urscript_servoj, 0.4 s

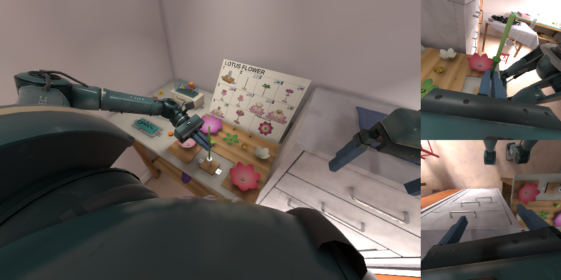R joints 133 40 -114 120 -59 80 -121, 356 -138 301, 0 0 -100, -20 98 0, 110. L joints 73 78 -103 103 -22 60 -110, 354 226 133, -8 -92 -38, -100 9 0, 5. Torso joints 397. Base. Head 34 49. Camera 94 43 536, 55 36 -76, 55 -83 0
servoj([2.3254, 0.6904, -1.9940, 2.0872, -1.0318, 1.3914, -2.1191]) # right
rq_move(0) # right
servoj([1.2660, 1.3530, -1.7917, 1.7979, -0.3858, 1.0391, -1.9209]) # left
rq_move(243) # left
set_torso([0.397])
set_base([0.000, 0.000, 0.0000])
set_head([0.5866, 0.8572])

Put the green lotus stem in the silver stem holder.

servoj([2.3265, 0.6918, -1.9937, 2.0887, -1.0315, 1.3918, -2.1186]) # right
servoj([1.2038, 1.3118, -1.7984, 1.7455, -0.3671, 1.0238, -1.9941]) # left
rq_move(255) # left
set_base([0.000, 0.000, 0.0001])
